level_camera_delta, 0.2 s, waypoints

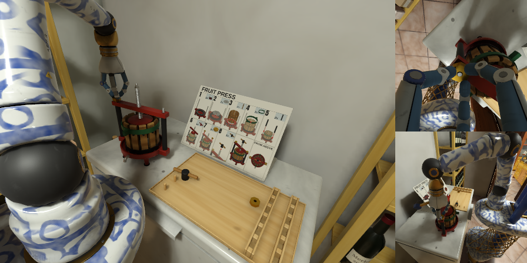R -313 260 715, 0 100 1, 97 1 -25, 19, tips 0 -17 143, 17 4 144, -12 14 144. Base. Camera 514, 3 50 87, 100 -5 0

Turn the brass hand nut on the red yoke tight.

R500506502500506499485t500512494i480494488m516484488 B500500500
